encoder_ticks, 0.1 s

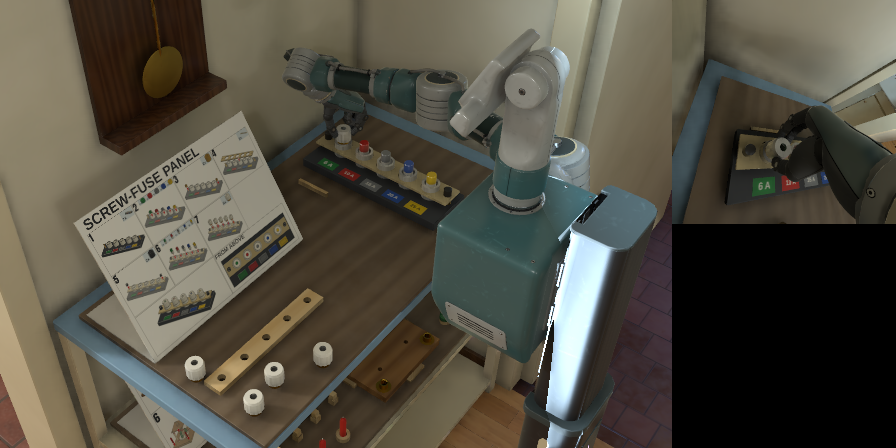R joints 78 27 -83 36 52 -104 123, 653 -375 101, 0 1 -100, -43 -90 -1, 27, tips 14 25 124, 24 67 125, 6 66 125, -10 43 56, -22 42 51. Torso joints 680. Base. Camera -354 931 1309, 46 -58 -67, -79 -62 0
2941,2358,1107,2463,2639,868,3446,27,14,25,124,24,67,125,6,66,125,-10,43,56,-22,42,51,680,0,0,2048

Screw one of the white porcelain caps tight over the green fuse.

2941,2353,1107,2454,2638,872,3442,12,19,39,120,23,60,123,6,60,123,-11,44,55,-21,41,51,680,0,0,2048
